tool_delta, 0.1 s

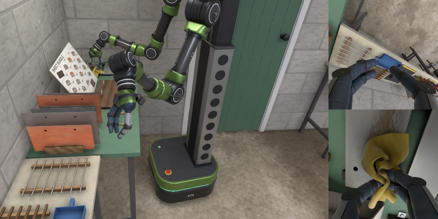R -461 741 1607, -8 100 -4, 91 9 39, 0, tips 0 -5 144, 12 8 145, -12 8 146. L -136 526 639, -24 92 -31, 62 -10 -78, 24, tips 0 21 146, 12 -20 146, -12 -20 146. Base. Camera 1583, 3 56 83, 100 -5 0

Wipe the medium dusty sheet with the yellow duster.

R504490517501500500501t500531478i500476487m500473485 L500500500500500500501t500500500i500501501m500501501 B500500500
